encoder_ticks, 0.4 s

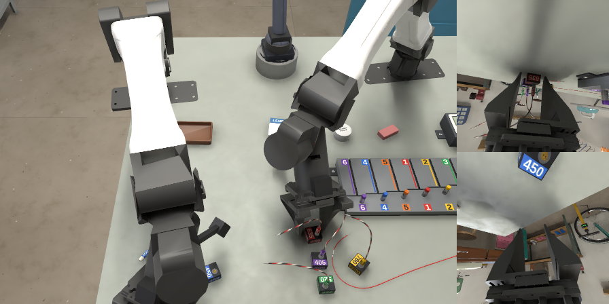R joints 5 41 69 46 109 36, 571 -282 39, 41 -28 -87, 57 82 0, 42. L joints 47 38 83 31 122 44, 450 -29 13, 66 6 -75, -9 100 1, 42. Camera 786 -217 692, -61 8 -79, 13 99 -1
2109,2518,2829,2576,3285,2459,42,2586,2484,2994,2397,3433,2550,42

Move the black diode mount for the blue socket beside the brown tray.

2127,2452,2917,2550,3210,2309,42,2586,2484,2993,2397,3433,2550,42
